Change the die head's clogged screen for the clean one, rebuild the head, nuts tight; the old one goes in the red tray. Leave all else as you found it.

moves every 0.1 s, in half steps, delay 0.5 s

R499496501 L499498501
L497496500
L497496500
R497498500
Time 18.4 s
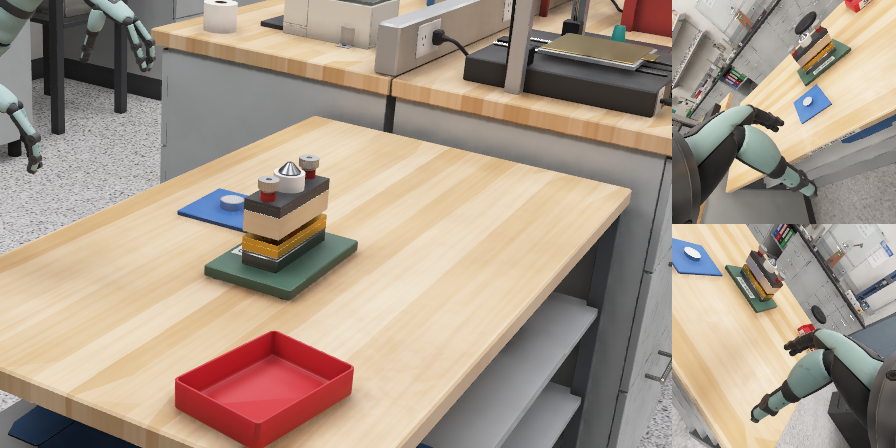C522 R407611565500600500597500477081t513490603i518589604m503590605e331615578 L425605665500600500403500522081t513510603i518411604m503410605e355614684

L499498501
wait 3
Le512506516
Le518508533
hold
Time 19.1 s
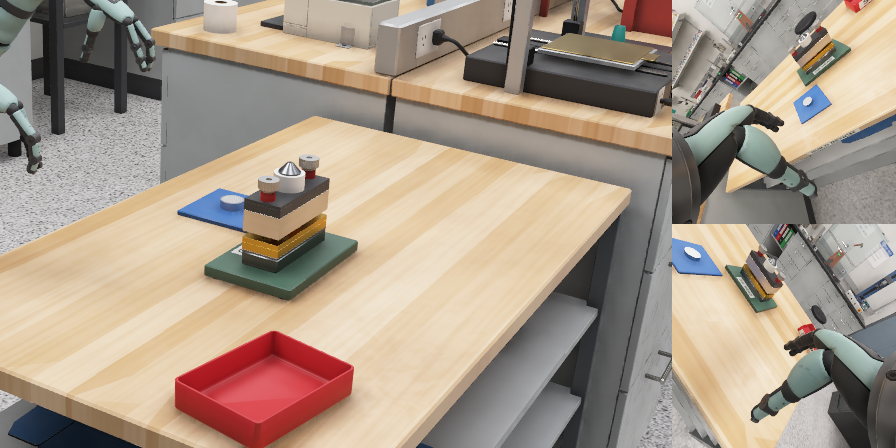C522 R407611565500600500597500477081t513490603i518589604m503590605e331615578 L425605665500600500403500522081t513510603i518411604m503410605e355614684

hold
hold
hold
B502502498
B509507493
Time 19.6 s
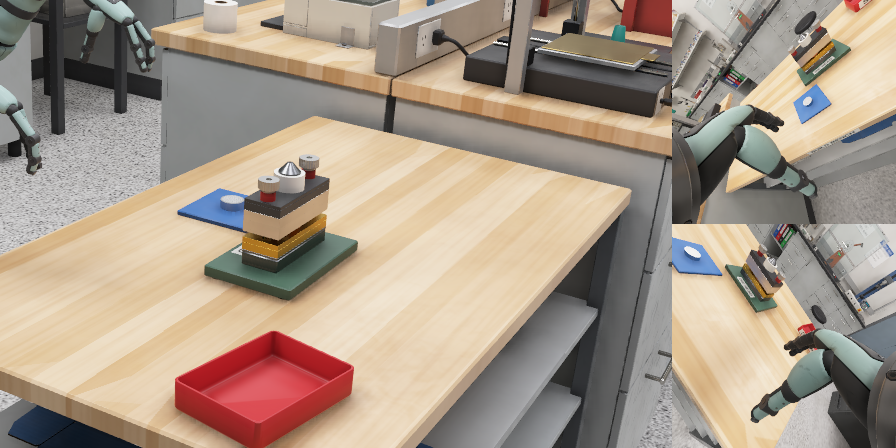C522 R407611565500600500597500477081t513490603i518589604m503590605e331616579 L425605665500600500403500522081t513510603i518411604m503410605e358615688

B519515485
B529524477
B537530471
B543535466
